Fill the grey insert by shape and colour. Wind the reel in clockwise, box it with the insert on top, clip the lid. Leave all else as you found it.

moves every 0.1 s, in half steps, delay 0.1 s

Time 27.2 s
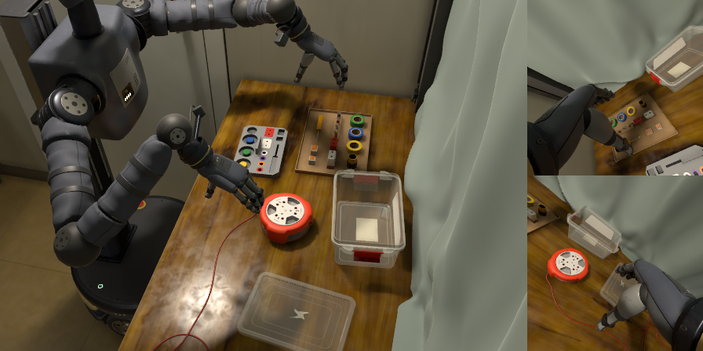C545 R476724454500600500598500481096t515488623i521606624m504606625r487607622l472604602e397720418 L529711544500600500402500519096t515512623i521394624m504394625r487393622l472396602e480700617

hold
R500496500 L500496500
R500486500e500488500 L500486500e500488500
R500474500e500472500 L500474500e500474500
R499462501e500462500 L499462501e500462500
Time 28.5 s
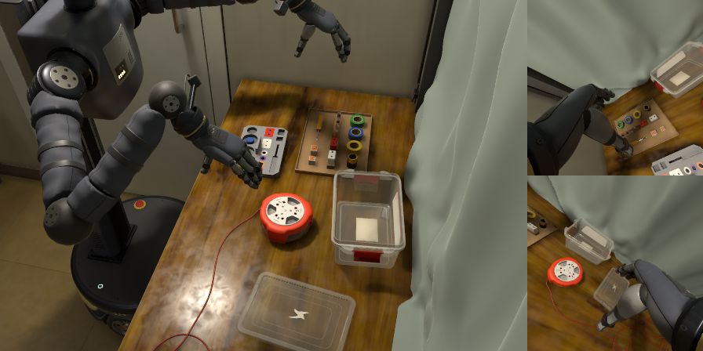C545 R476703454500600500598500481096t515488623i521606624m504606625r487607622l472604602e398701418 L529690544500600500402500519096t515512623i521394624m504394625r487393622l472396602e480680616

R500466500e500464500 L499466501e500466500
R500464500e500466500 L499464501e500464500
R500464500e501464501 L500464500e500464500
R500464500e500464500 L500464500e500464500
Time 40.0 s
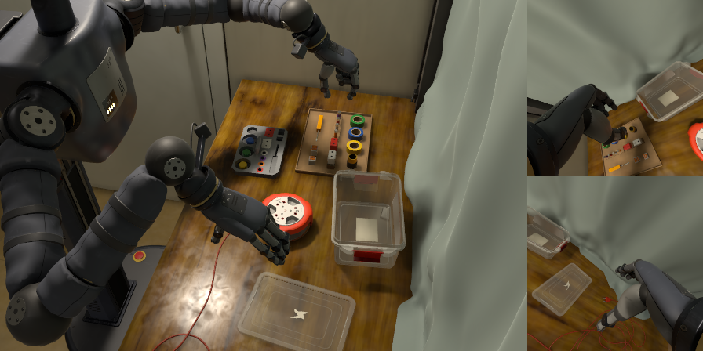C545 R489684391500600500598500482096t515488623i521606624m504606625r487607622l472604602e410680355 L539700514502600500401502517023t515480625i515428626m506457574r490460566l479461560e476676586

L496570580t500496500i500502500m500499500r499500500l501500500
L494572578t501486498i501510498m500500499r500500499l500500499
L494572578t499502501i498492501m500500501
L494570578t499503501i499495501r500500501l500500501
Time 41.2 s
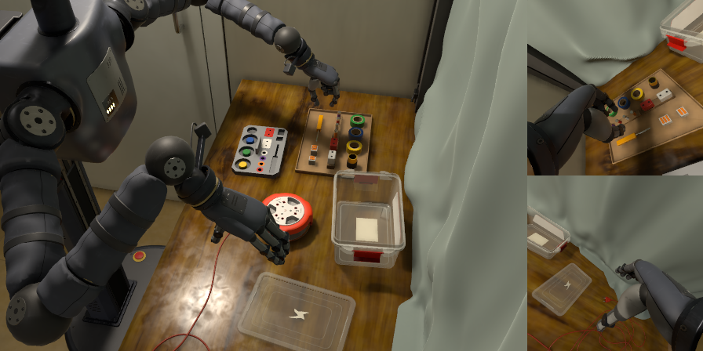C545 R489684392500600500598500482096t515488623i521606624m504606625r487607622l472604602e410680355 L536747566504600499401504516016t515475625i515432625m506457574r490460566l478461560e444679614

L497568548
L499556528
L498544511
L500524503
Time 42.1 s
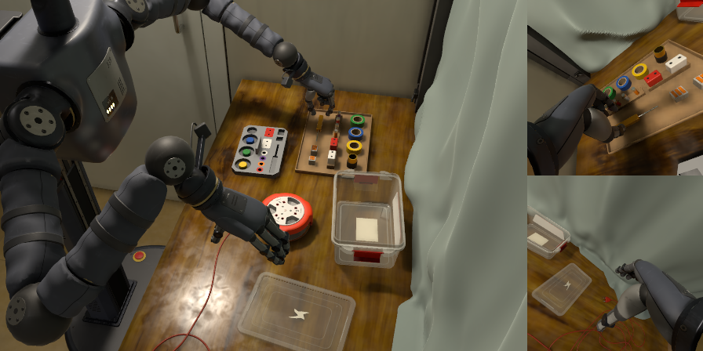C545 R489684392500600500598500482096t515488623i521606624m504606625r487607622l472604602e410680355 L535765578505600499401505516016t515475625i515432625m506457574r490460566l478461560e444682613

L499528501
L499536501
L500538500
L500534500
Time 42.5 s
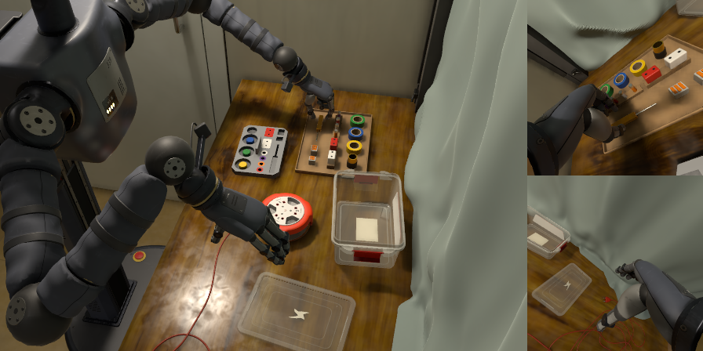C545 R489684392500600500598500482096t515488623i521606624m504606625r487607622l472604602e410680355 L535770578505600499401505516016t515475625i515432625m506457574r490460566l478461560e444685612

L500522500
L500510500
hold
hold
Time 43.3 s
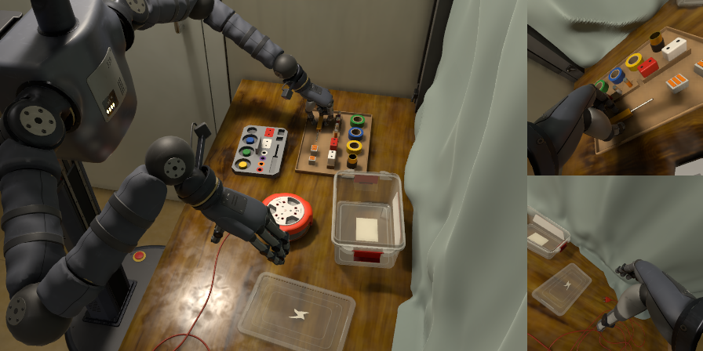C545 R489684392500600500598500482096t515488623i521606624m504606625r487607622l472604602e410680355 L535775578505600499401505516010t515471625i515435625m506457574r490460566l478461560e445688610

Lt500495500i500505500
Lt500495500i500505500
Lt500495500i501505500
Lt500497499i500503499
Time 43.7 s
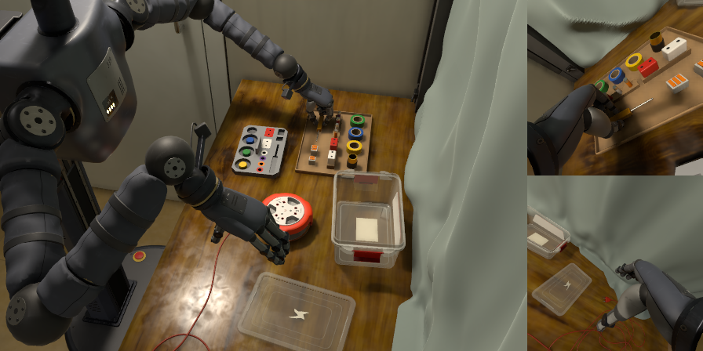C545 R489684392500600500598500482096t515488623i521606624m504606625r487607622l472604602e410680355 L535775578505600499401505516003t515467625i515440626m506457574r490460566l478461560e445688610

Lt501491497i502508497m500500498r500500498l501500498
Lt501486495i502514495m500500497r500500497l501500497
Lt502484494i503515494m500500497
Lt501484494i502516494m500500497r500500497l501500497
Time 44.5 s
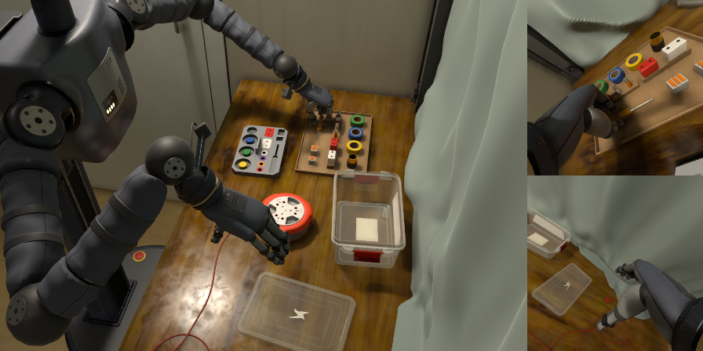C545 R489684392500600500598500482096t515488623i521606624m504606625r487607622l472604602e410680355 L535775578505600499401505516001t515465624i516441625m506456569r490460561l479461555e445688610

L500482500m500500497r500499497l500500498
L500462500
L496442496500508500500m500500497l500499498
L492432490500518500500
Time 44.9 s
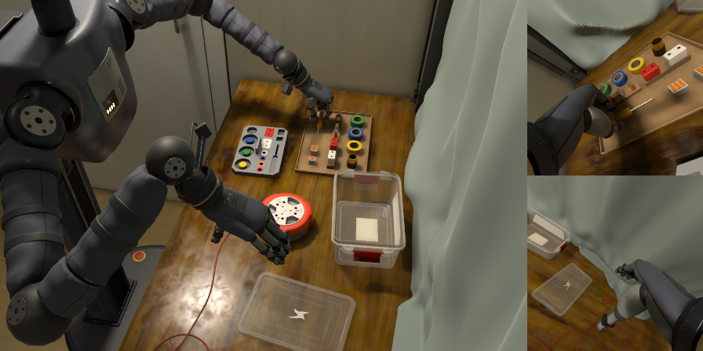C545 R489684392500600500598500482096t515488623i521606624m504606625r487607622l472604602e410680355 L535769578505600499402505517001t515465624i516441625m507456566r490459558l479461553e444686611

L488448486500528500500m500499498r499499499
L485474484500534500500
L485490484500538500500m500499499l500499499
L485498481499538501500r500499499
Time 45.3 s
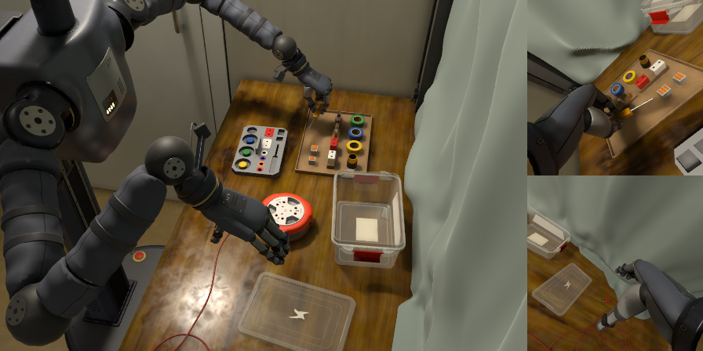C545 R489684392500600500598500482096t515488623i521606624m504606625r487607622l472604602e410680355 L532760575505600499408505538002t515465624i516441625m507455563r490459557l479460552e443678615

L485500481499538501500
L485500481499538499500
L485500481499540499500
L485500481500540500500
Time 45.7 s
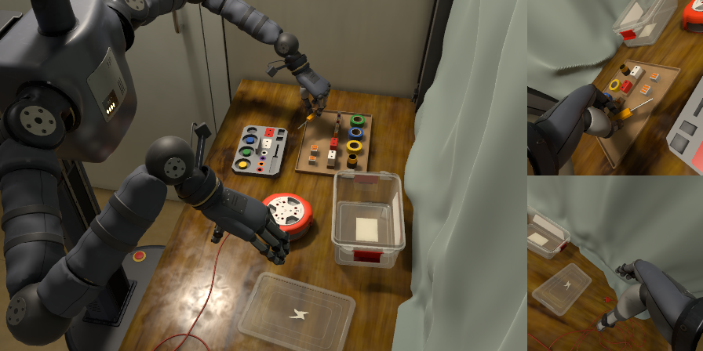C545 R489684392500600500598500482096t515488623i521606624m504606625r487607622l472604602e410680355 L529760570504600497422505563002t515465624i516441625m507455563r490458556l478459551e443678615

L485500481500538500500
L485500484500538500500
L485500481500538500500
L485500481500538500500
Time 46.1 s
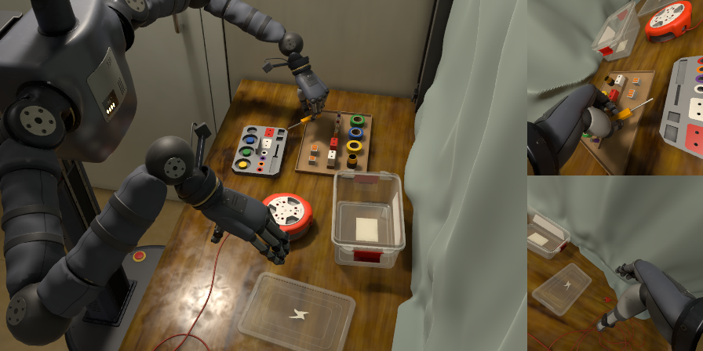C545 R489684392500600500598500482096t515488623i521606624m504606625r487607622l472604602e410680355 L525760566503600496444506583002t515465624i516441625m507455563r490458556l478459551e444681613

L484500482500538500500
L485500481500538500500
L486498482501538501500e521506486
L485500481501538501500e522504485
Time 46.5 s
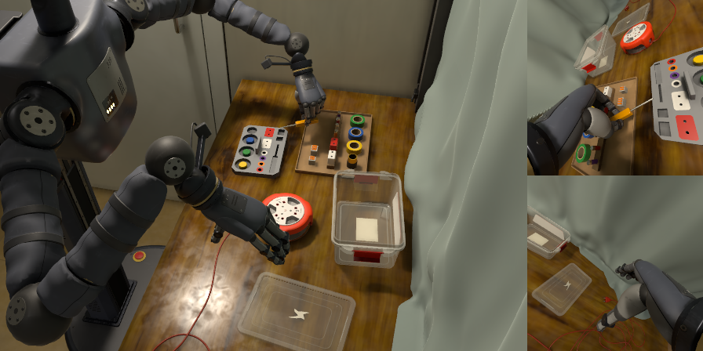C545 R489684392500600500598500482096t515488623i521606624m504606625r487607622l472604602e410680355 L522760562502600495470506595002t515465624i516441625m507455563r490458556l478459551e447684611

L485500481500538500500
L485500481499536501500
L486498482499536501500
L485500481500538500500
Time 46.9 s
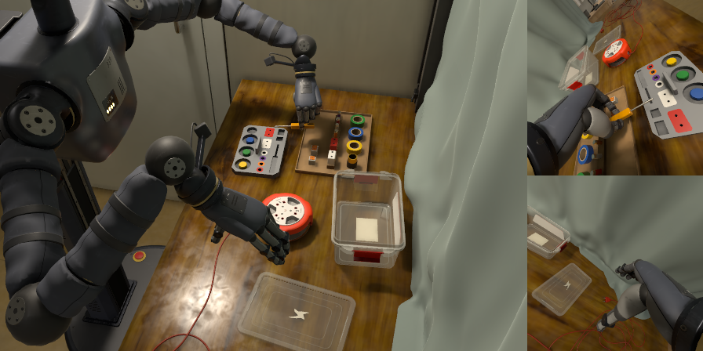C545 R489684392500600500598500482096t515488623i521606624m504606625r487607622l472604602e410680355 L518760558500600494498506600002t515465624i516441625m507455563r490458556l478459551e451685607

L485500481500538500500
L484500482501538501500
L485500481501538501500
L486500482500538500500
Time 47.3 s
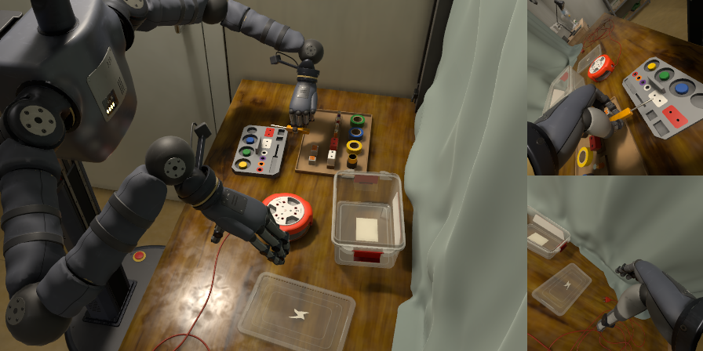C545 R489684392500600500598500482096t515488623i521606624m504606625r487607622l472604602e410680355 L515760554499600495527505596002t515465624i516441625m507455563r490458556l478459551e455688603

L485500481500536500500
L485498481500536500500
L485500481500538500500
L485500481500538500500e524500479
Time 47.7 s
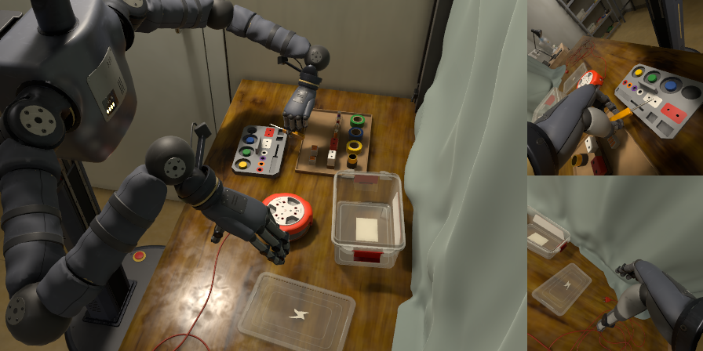C545 R489684392500600500598500482096t515488623i521606624m504606625r487607622l472604602e410680355 L512760550498600495553505585002t515465624i516441625m507455563r490458556l478459551e460689599

L485500481501538501500
L485500481501538501500
L485500481500538500500
L485498481500538500500
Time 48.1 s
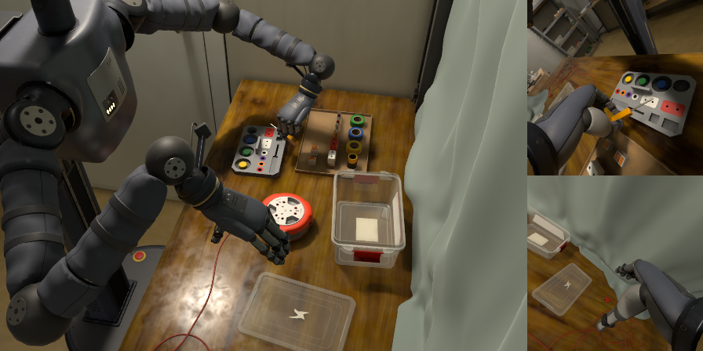C545 R489684392500600500598500482096t515488623i521606624m504606625r487607622l472604602e410680355 L508760546496600496575505566002t515465624i516441625m507455563r490458556l478459551e464690594

L484500482500536500500
L485500481500536500500
L485500481500538500500
L485500481500538500500
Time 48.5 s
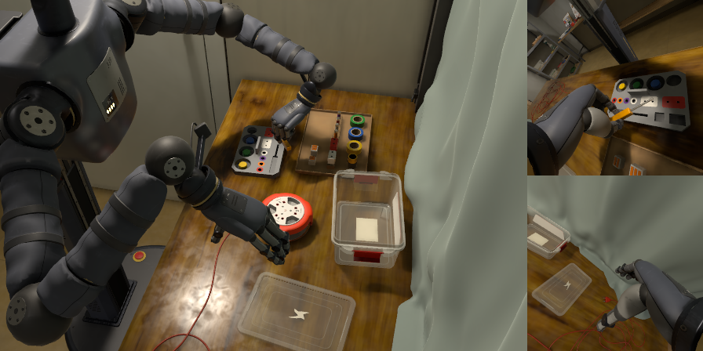C545 R489684392500600500598500482096t515488623i521606624m504606625r487607622l472604602e410680355 L505760542496600497591505542002t515465624i516441625m507455563r490458556l478459551e468691589

L485500481501538501500
L483500480501538501500e517496478
L485500481500536500500
L485500481500536500500
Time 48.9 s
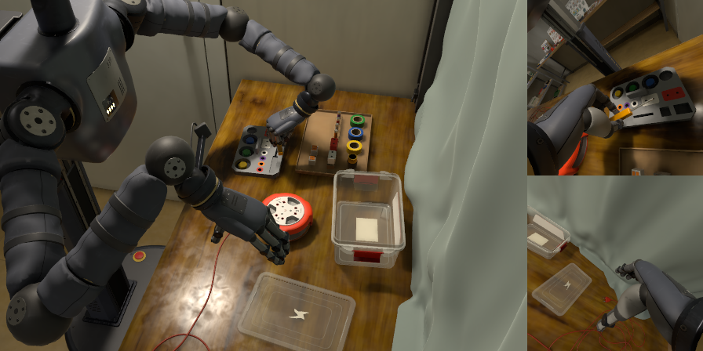C545 R489684392500600500598500482096t515488623i521606624m504606625r487607622l472604602e410680355 L502760538495600499599505514002t515465624i516441625m507455563r490458556l478459551e471691584

L485504484500534500500
L489510485500528500500
L492516490501520501500
L495520493500514500500
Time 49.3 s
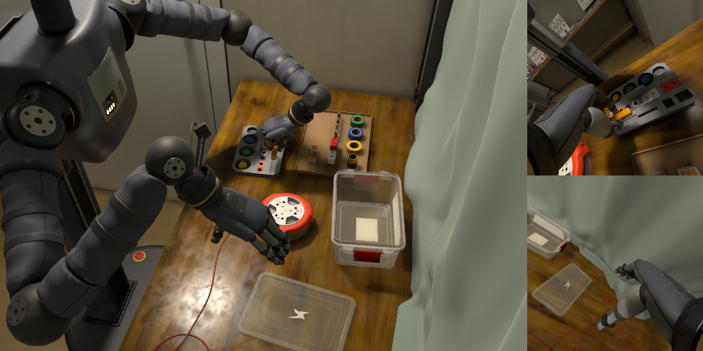C545 R489684392500600500598500482096t515488623i521606624m504606625r487607622l472604602e410680355 L499762534495600500599505490002t515465624i516441625m507455563r490458556l478459551e473692580

L497514497
Lt503484495r500499499l500499500
hold
hold
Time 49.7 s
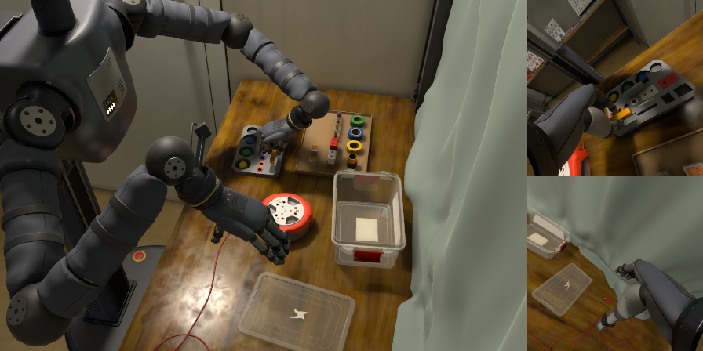C545 R489684392500600500598500482096t515488623i521606624m504606625r487607622l472604602e410680355 L498764534495600500599505486002t515465624i516441625m507455563r490457556l478458551e474693578

L497512497
L494526497
L496532499
L497532500500498500500
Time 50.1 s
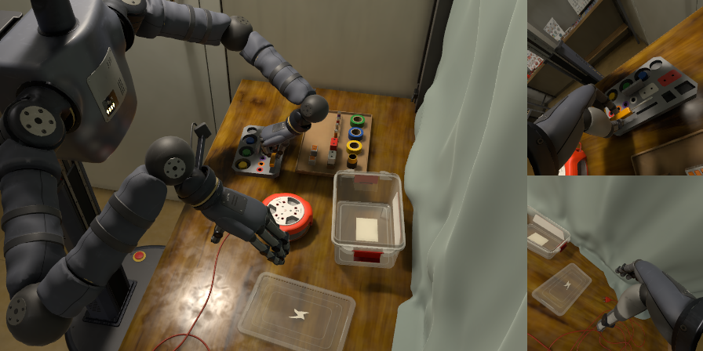C545 R489684392500600500598500482096t515488623i521606624m504606625r487607622l472604602e410680355 L498768533495600500599505486002t516465624i516441625m507455563r490457556l478458551e474694578

L500524500
L500516500
L499508499
L497504500
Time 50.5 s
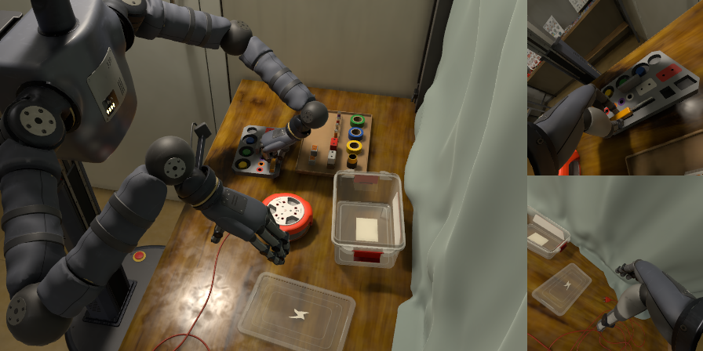C545 R489684392500600500598500482096t515488623i521606624m504606625r487607622l472604602e410680355 L498772533495600500599505487002t516465624i516441625m507455563r490457556l478458551e473697576

L499504501
L501504501500502500500
hold
hold
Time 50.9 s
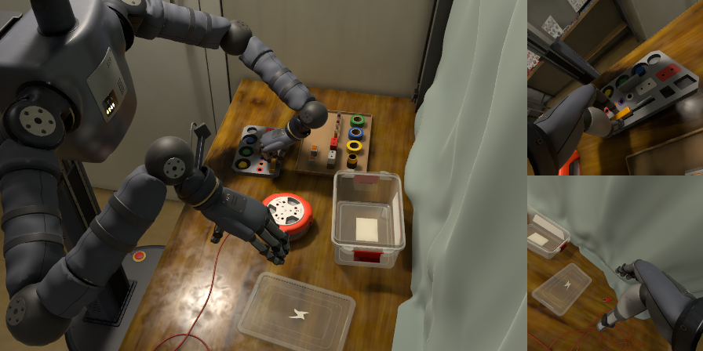C545 R489684392500600500598500482096t515488623i521606624m504606625r487607622l472604602e410680355 L498772533496600500599504486001t516464624i516441625m507455563r490457556l478458551e473697576

hold
L499502501t500492498i501508498
L499500501t500501500i500501500
Lt500501500i500499500
L500500500t500503500i500498500
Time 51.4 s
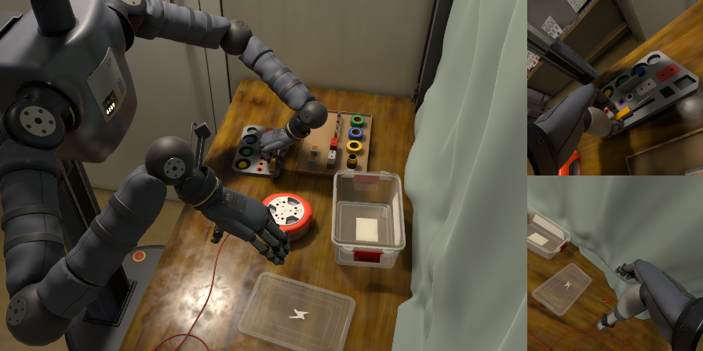C545 R489684392500600500598500482096t515488623i521606624m504606625r487607622l472604602e410680355 L498772533496600500599504486003t516465625i515440626m507455563r490457556l478458551e473697576

Lt500504500i499497500
L500498500t500508500i500494500m500500502r500501502l500501501
L500488500500498500500t500508500m500499504r500502506l501503503
L500478500t499506500m500501504r500501504l500501504
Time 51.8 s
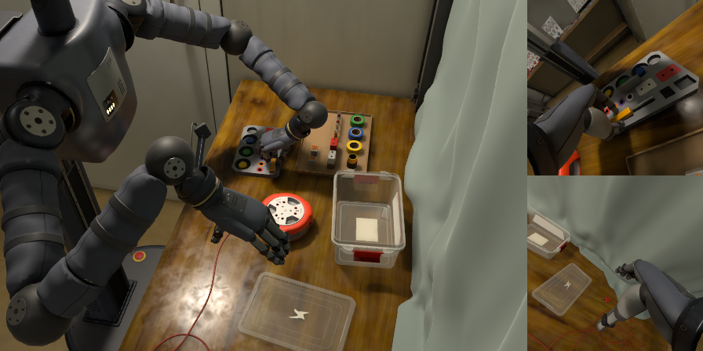C545 R489684392500600500598500482096t515488623i521606624m504606625r487607622l472604602e410680355 L498772533495600501599505486011t516471625i515435626m507455564r490458557l478459551e473697576

L500468500t499501500m500502507r500503504l501501506
L500464500r500501505l501501505
L500476500m499499504
Lm499500502r500499503l500500502
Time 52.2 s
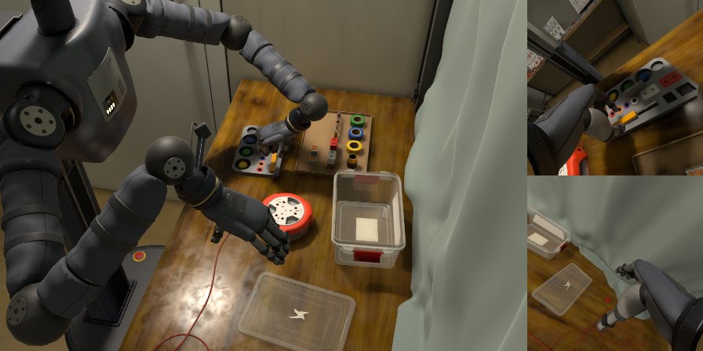C545 R489684392500600500598500482096t515488623i521606624m504606625r487607622l472604602e410680355 L498765533496600500599504487014t515474625i516433626m507457571r490460563l479461558e473694578

Lm500500502r500500502
Lm500500502l500500501
L500498500t500503500i500497500m500500502r500500501
L501488501500494500500
L504480501500486500500
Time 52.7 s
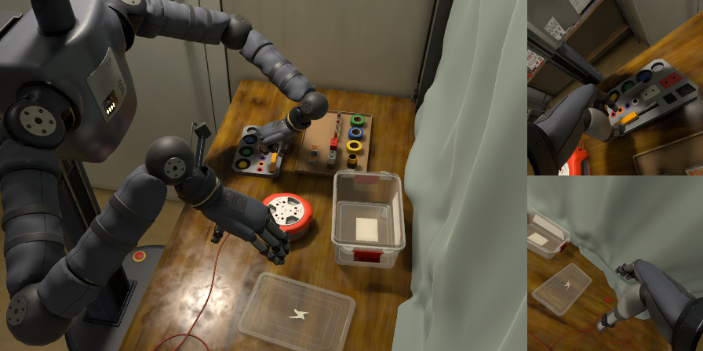C545 R489684392500600500598500482096t515488623i521606624m504606625r487607622l472604602e410680355 L498764533495600500599505487016t515475625i516431626m506456574r490460566l479461559e473694579

L507482501500476500500i499499500
L510490501500468500500e496492513
L511496502499466501500e498492511
L511498502499464501500e494498513
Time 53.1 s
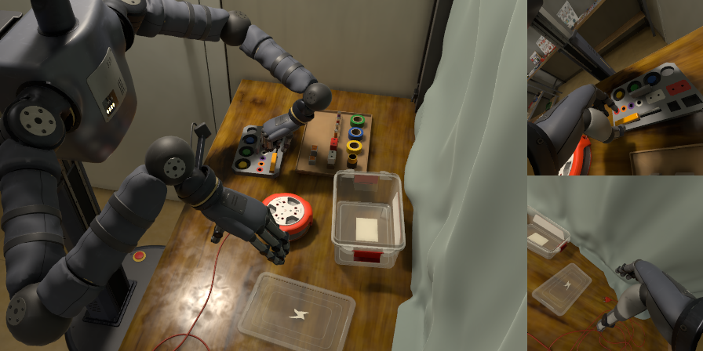C545 R489684392500600500598500482096t515488623i521606624m504606625r487607622l472604602e410680355 L500761533495600500600505507018t515476625i515430626m506456574r490460566l479461560e473692581

L511500502500464500500
L511500502500464500500
L511500502500464500500
L511500502500464500500
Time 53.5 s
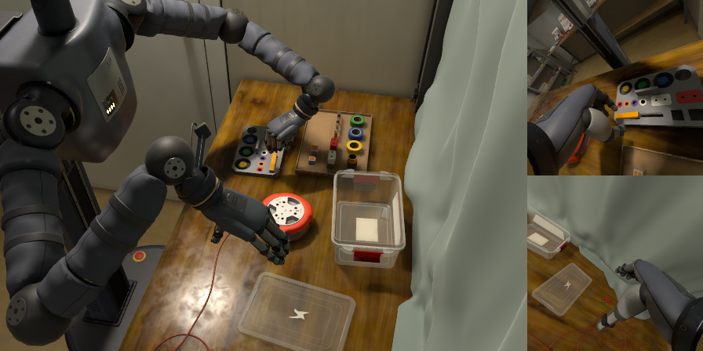C545 R489684392500600500598500482096t515488623i521606624m504606625r487607622l472604602e410680355 L502761533495600498594505534018t515476625i515430626m506456574r490460566l479461560e471692584

L511500502500464500500
L510500501500464500500
L510500501500464497500
L510500501499464499500
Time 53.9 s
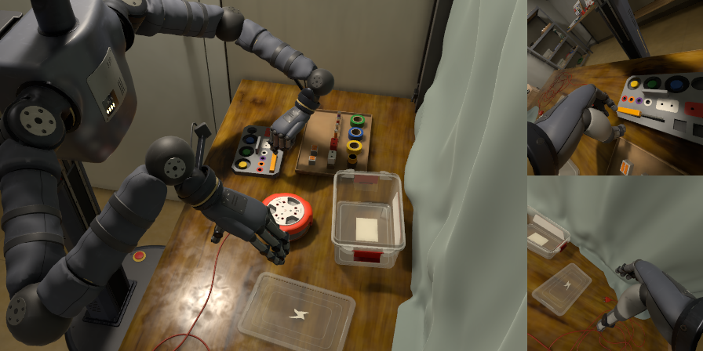C545 R489684392500600500598500482096t515488623i521606624m504606625r487607622l472604602e410680355 L505761534496600497581505559018t515476625i515430626m506456574r490460566l479461560e468693588

L511500502500464500500
L511500502500464500500
L510500501500464500500
L510500501500464500500e483492522
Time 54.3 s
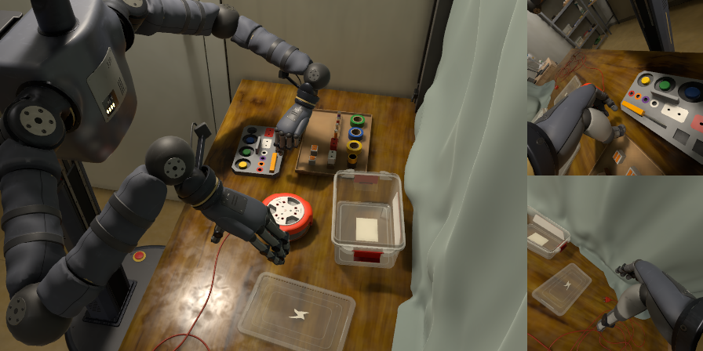C545 R489684392500600500598500482096t515488623i521606624m504606625r487607622l472604602e410680355 L507761534497600496562505579018t515476625i515430626m506456574r490460566l479461560e464693592

L510500501499464499500
L511500502499464499500
L510500501500464500500
L511500502500464500500
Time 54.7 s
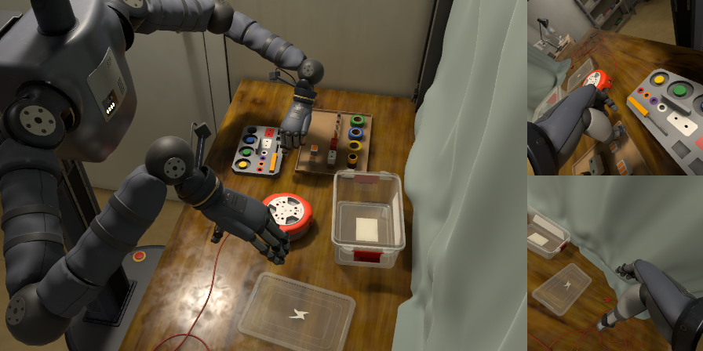C545 R489684392500600500598500482096t515488623i521606624m504606625r487607622l472604602e410680355 L510761534498600495538505592018t515476625i515430626m506456574r490460566l479461560e460692597

L511498502500464500500
L511500502500464500500
L510500501499464499500
L510500501501464499500
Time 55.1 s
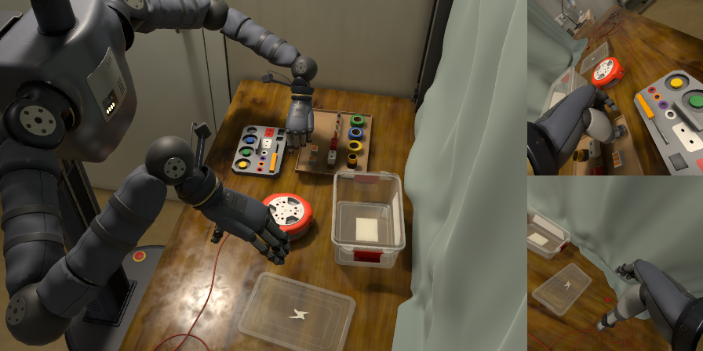C545 R489684392500600500598500482096t515488623i521606624m504606625r487607622l472604602e410680355 L512761535499600495511505599018t515476625i515430626m506456574r490460566l479461560e456691600

L511498499501464499500
L510500501500464500500
L510500501499464499500e488486516
L511500502499464499500
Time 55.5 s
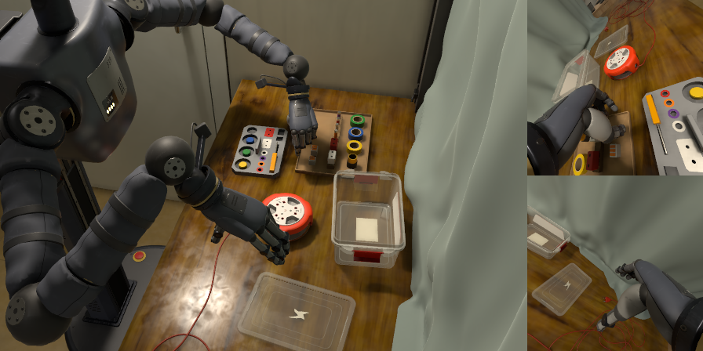C545 R489684392500600500598500482096t515488623i521606624m504606625r487607622l472604602e410680355 L515761535500600496483504598018t515476625i515430626m506456574r490460566l479461560e453690604

L511500502500464500500
L510502501501464501500
L510500501500464500500
L513498501500464500500
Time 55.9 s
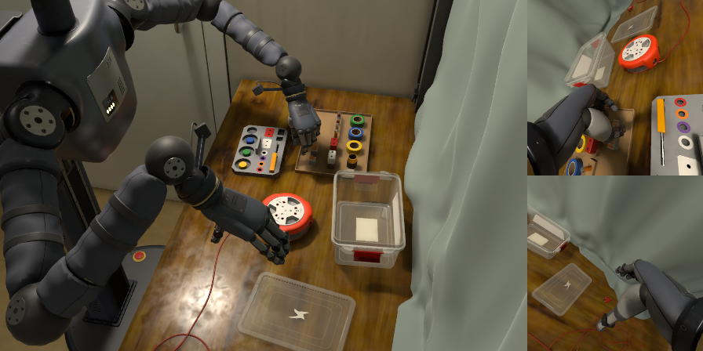C545 R489684392500600500598500482096t515488623i521606624m504606625r487607622l472604602e410680355 L517761535501600496457504590018t515476625i515430626m506456574r490460566l479461560e451687606

L510500501500464500500
L510500501501462499500
L510500501500462500500
L511498499500464500500
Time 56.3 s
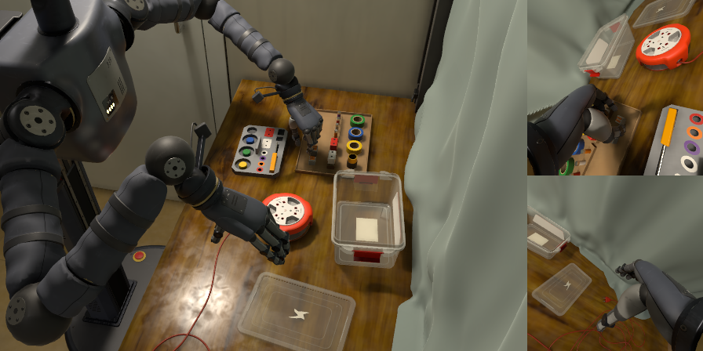C545 R489684392500600500598500482096t515488623i521606624m504606625r487607622l472604602e410680355 L520761535503600497434504575018t515476625i515430626m506456574r490460566l479461560e450687608

L511500499500464500500
L513500501500464500500
L511500502500464500500
L511500499500462500500
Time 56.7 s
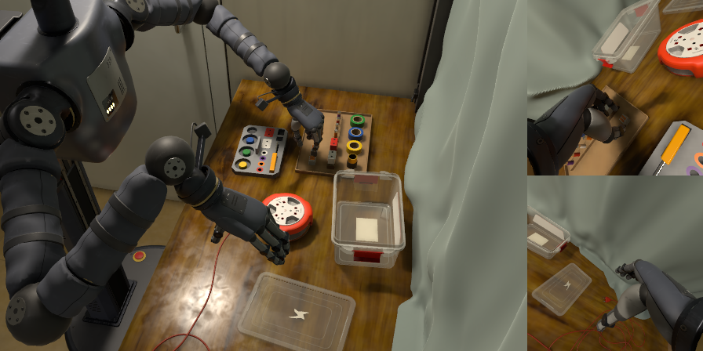C545 R489684392500600500598500482096t515488623i521606624m504606625r487607622l472604602e410680355 L522761536503600497416504554018t515476625i515430626m506456574r490460566l479461560e448690607

L511502499500462500500
L510502501501464499500
L510504501501468499500e503520484
L508508500500474500500
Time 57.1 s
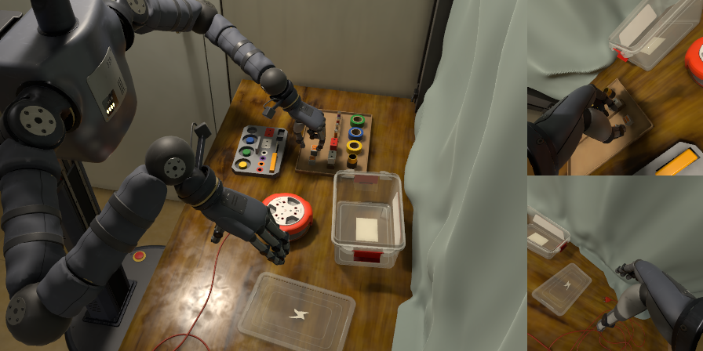C545 R489684392500600500598500482096t515488623i521606624m504606625r487607622l472604602e410680355 L525761536504600498404505529018t515476625i515430626m506456574r490460566l479461560e448696604

L507516501500480500500
L503520500500488500500
L500512500500494500500
L500504500
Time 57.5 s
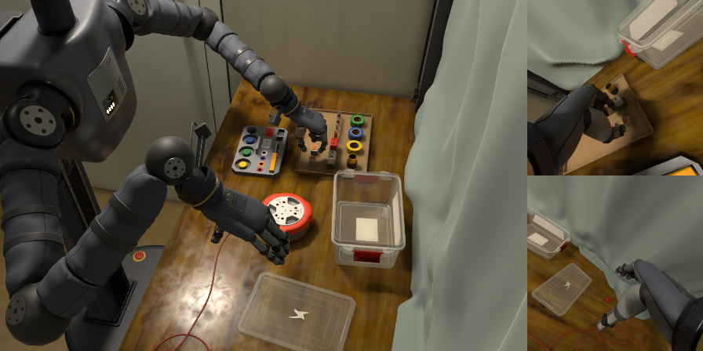C545 R489684392500600500598500482096t515488623i521606624m504606625r487607622l472604602e410680355 L526765536504600499401504516018t515476625i515430626m506456574r490460566l479461560e448700601

hold
hold
hold
Le491516495
Le478534488
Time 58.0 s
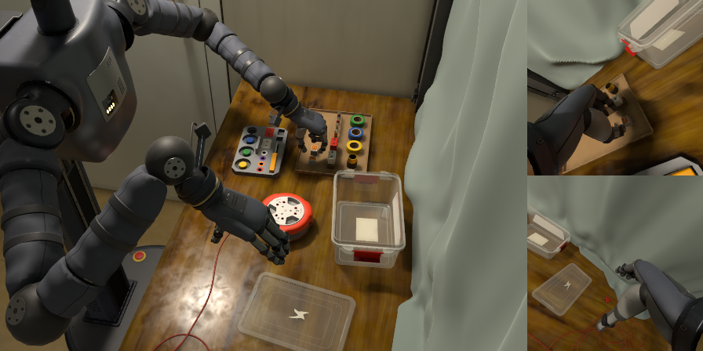C545 R489684392500600500598500482096t515488623i521606624m504606625r487607622l472604602e410680355 L526765536504600499401505516018t515476625i515430626m506456574r490460566l479461560e448700600

Le471544482
Le472544477
Le472544475
L500500500e470546470
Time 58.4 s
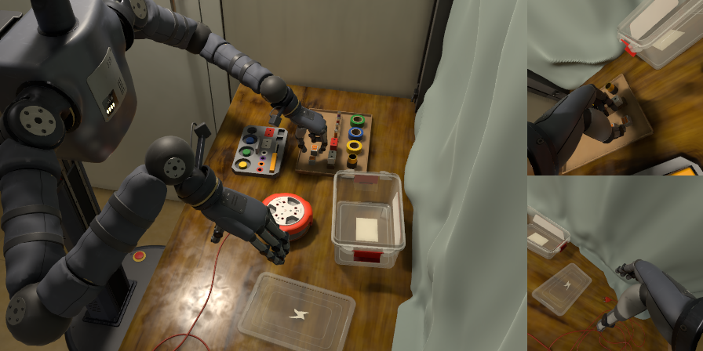C545 R489684392500600500598500482096t515488623i521606624m504606625r487607622l472604602e410680355 L526765536504600499401504516018t515476625i515430626m506456574r490460566l479461560e442708597

Le470546465
Le470544462
Le482530473
hold
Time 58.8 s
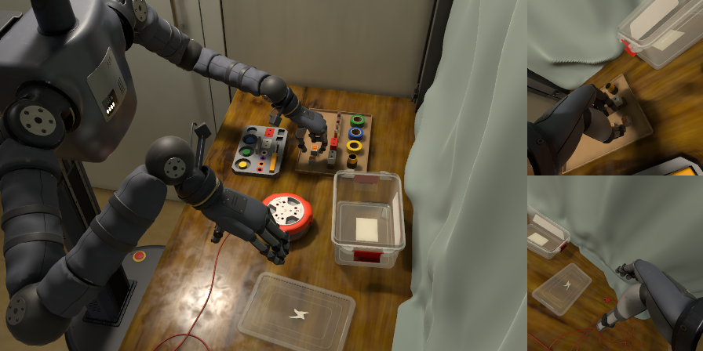C545 R489684392500600500598500482096t515488623i521606624m504606625r487607622l472604602e410680355 L526765536504600498401504516018t515476625i515430626m506456574r490460566l479461560e436718590

hold
hold
L500520500
L500538500
